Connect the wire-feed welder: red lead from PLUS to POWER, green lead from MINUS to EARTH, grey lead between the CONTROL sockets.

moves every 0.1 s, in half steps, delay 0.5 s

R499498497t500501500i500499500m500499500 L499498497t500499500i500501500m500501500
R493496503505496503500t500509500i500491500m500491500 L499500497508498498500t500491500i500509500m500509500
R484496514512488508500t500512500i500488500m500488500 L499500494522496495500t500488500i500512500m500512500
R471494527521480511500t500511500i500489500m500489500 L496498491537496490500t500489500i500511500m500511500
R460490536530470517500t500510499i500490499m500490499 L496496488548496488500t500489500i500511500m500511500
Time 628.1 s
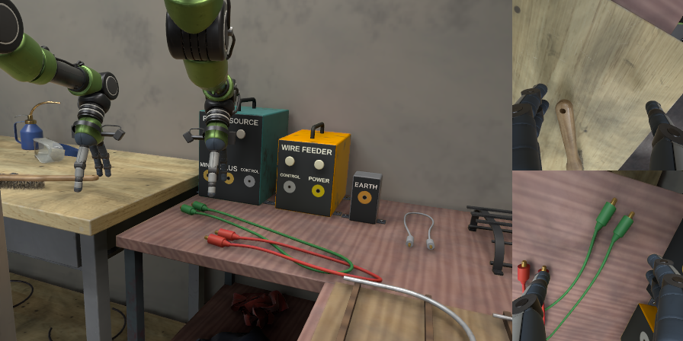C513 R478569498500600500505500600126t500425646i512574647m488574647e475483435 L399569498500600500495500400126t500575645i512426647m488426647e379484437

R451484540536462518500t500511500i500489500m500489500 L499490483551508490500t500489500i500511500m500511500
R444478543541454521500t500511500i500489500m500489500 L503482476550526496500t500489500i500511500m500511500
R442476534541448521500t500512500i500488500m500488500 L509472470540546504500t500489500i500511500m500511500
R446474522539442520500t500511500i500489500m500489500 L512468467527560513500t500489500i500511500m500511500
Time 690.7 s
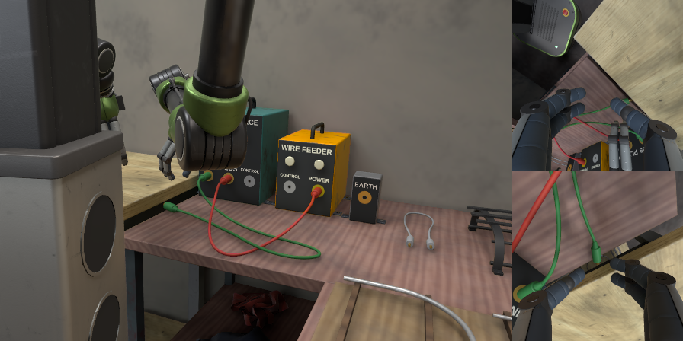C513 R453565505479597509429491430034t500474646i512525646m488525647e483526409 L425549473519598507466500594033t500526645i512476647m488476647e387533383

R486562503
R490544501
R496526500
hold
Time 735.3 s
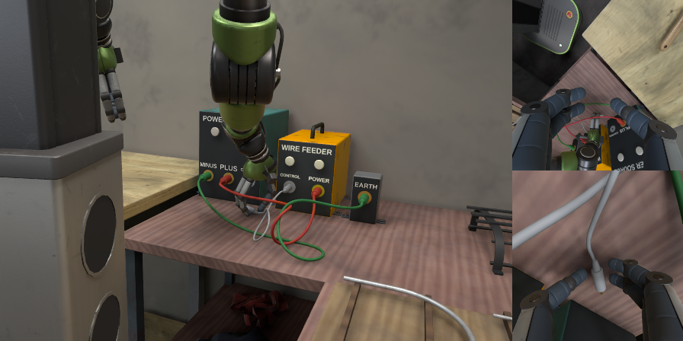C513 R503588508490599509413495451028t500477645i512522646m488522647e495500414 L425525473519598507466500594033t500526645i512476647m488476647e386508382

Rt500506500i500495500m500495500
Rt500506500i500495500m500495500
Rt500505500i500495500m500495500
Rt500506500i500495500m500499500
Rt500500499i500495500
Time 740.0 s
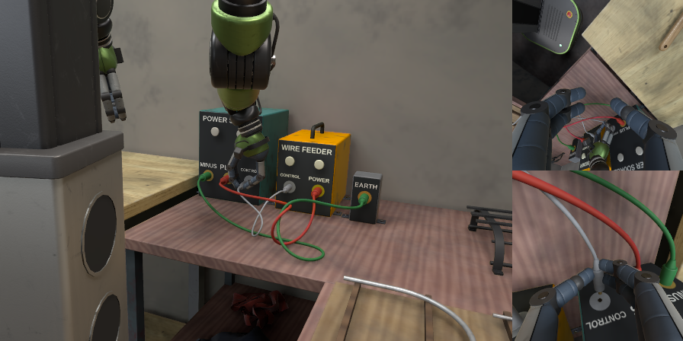C513 R494573515480596521409474533006t500488644i512510646m488512646e494494425 L425525473519598507466500594033t500526645i512476647m488476647e386508382

R505498510
R505498508
R502498504
hold
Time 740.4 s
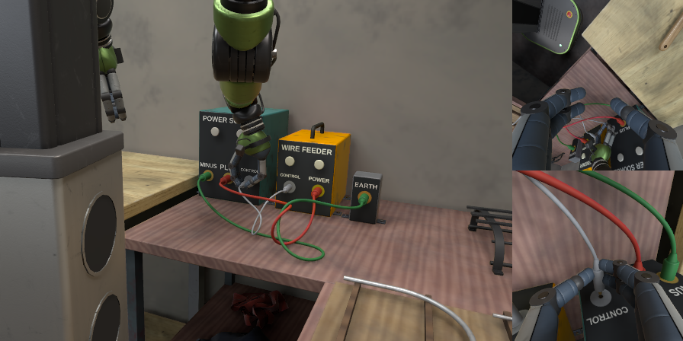C513 R495573517479596518410474535006t500488644i512510646m488512646e494492429 L425525473519598507466500594033t500526645i512476647m488476647e386508382

hold
hold
R503498507t500528485i500475486m500473486
R505498510
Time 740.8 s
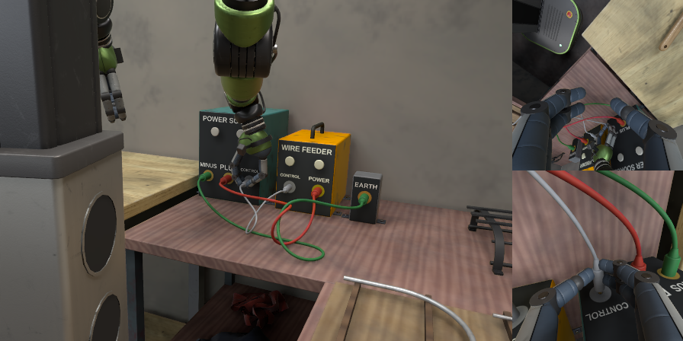C513 R496573519479596518410474535006t500488644i512509646m488512646e494490432 L425525473519598507466500594033t500526645i512476647m488476647e386508382

R506496516
R508498517
R509496520
R509496523
hold
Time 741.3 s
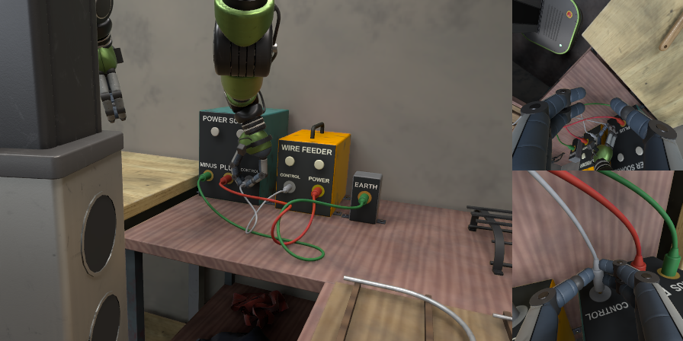C513 R496573519479596518410474535006t500487644i512509646m488512646e494489433 L425525473519598507466500594033t500526645i512476647m488476647e386508382

R507496514
Rt500530482i500477488m500475488
hold
hold
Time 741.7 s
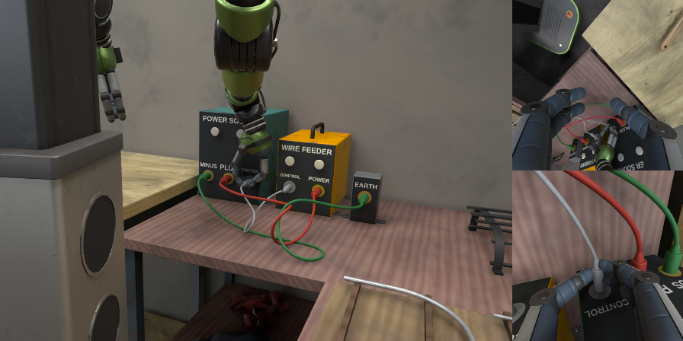C513 R497573521479596518410474535006t500487644i512509646m488512646e495487436 L424524473519598507466499594033t500526645i512476647m488476647e386508382

R503496502
R500496493
R499496490
hold
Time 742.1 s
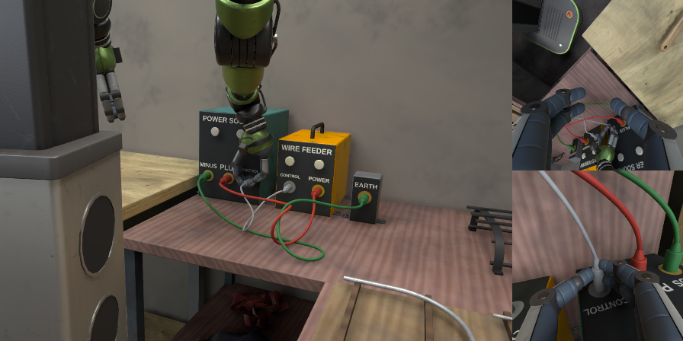C513 R497573521479596517410474535006t500487644i512510646m488512646e495485437 L424524473519598507466500594033t500526645i512476647m488476647e387508382

hold
hold
hold
R499498494t500523488i500482491m500480491
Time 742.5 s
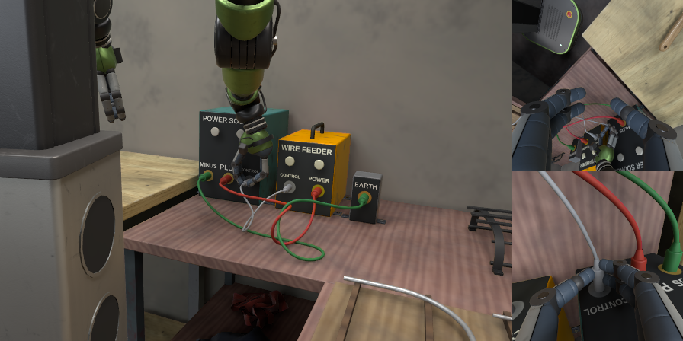C513 R497573521479596518410474535006t500488644i512510646m488512646e495486436 L424525473519598507466500594033t500526645i512476647m488476647e387508383

Rt500508497i500493498m500493498
Rt500499500i500501500m500501500
Rt500498500i500502500m500502500
Rt500497499i500503499m500503499
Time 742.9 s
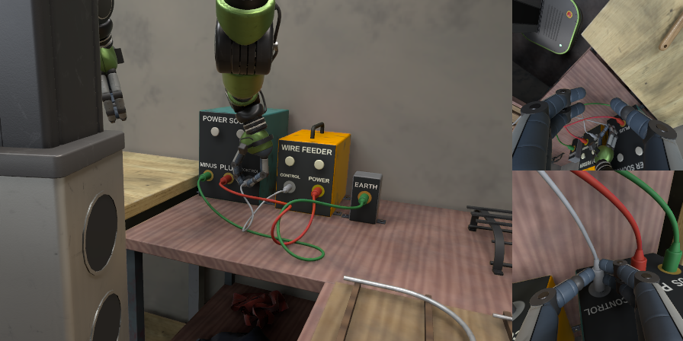C513 R497573521479596519410474535006t500488644i512510646m488513647e495488434 L425525473519598507466500594033t500526645i512476647m488476647e386508382

Rt500496500i500504500m500504500
Rt500489501i500510500m500508500
Rt500492501m500507500
Rt500494501i500507500
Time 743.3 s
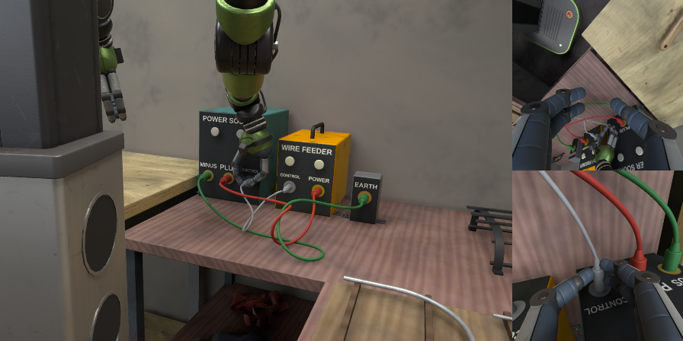C513 R497573521479596519410474535008t500487644i512511647m488514647e495488434 L425525473519598507466500594033t500526645i512476647m488476647e386508382

hold
R500496496i500502500
R503482492
R504468486
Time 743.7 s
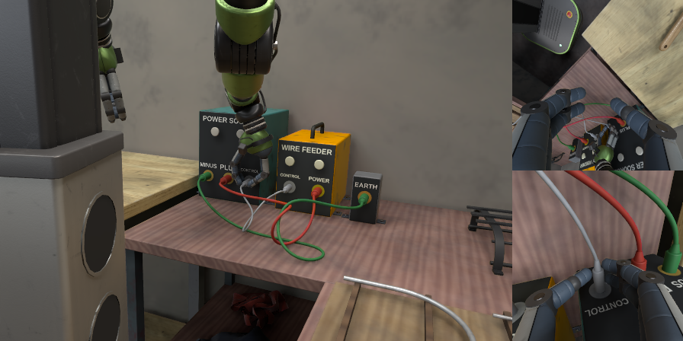C513 R497573521479596518410474535018t500482644i512516647m488518647e495488434 L425525473519598507466500594033t500526645i512476647m488476647e386508382

R506448480
R504438474
R494432465
R480434457
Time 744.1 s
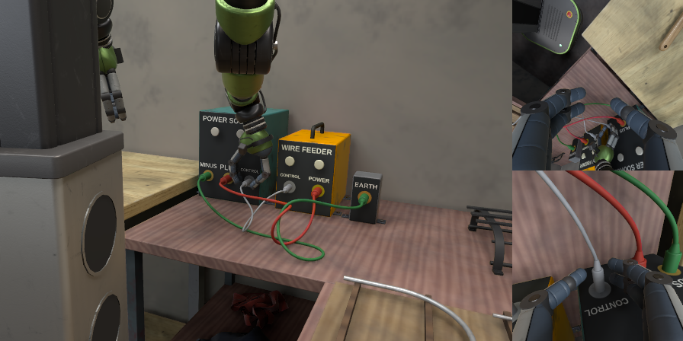C513 R497573521479596518410474535029t500476645i512522647m488523647e495488434 L425525473519598507466500594033t500526645i512476647m488476647e386508382

R472442454
R473450457
R477462466
R483472475
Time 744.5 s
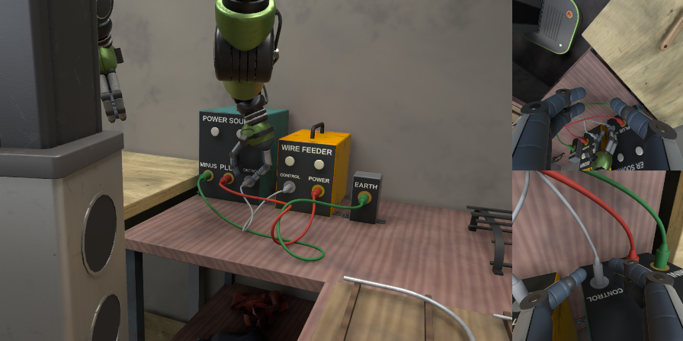C513 R498565518479596519410474535030t500476645i512523647m488523647e495492428 L425525473519598507466500594033t500526645i512476647m488476647e386508382

R491484485
hold
hold
hold
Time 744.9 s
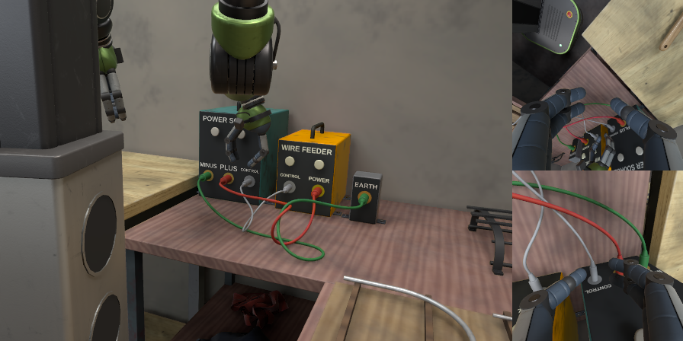C513 R494555511480596519410474535030t500476645i512523647m488523647e494497420 L425525473519598507466500594033t500526645i512476647m488476647e386508382

hold
hold
hold
hold
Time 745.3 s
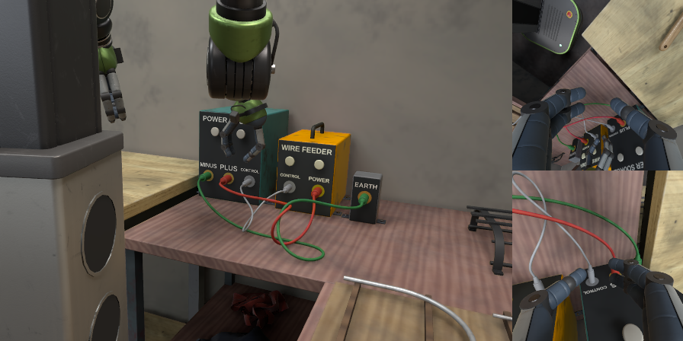C513 R492552508480596519410474535030t500476645i512523647m488523647e493498417 L425525473519598507466500594033t500526645i512476647m488476647e386508382

hold
hold
hold
hold
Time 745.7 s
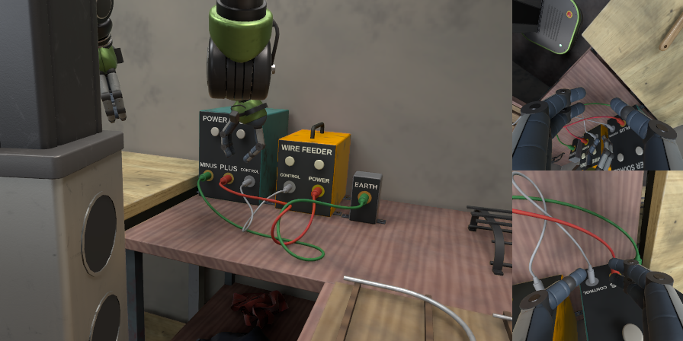C513 R492552508479596518410474535030t500476645i512523647m488523647e493498417 L425525473519598507466500594033t500526645i512476647m488476647e386508382

hold
hold
hold
hold
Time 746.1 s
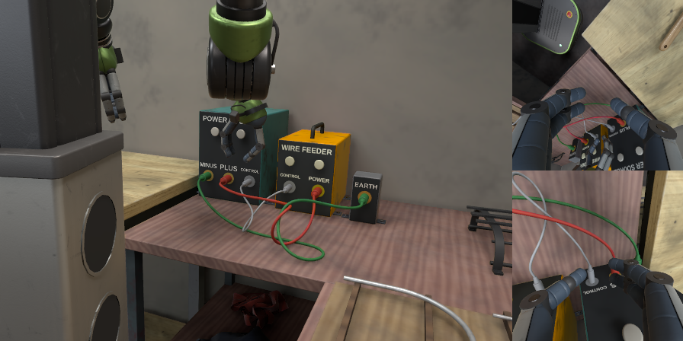C513 R492552508479596518410474535030t500476645i512523647m488523647e493498418 L425525473519598507466500594033t500526645i512476647m488476647e386508382

done
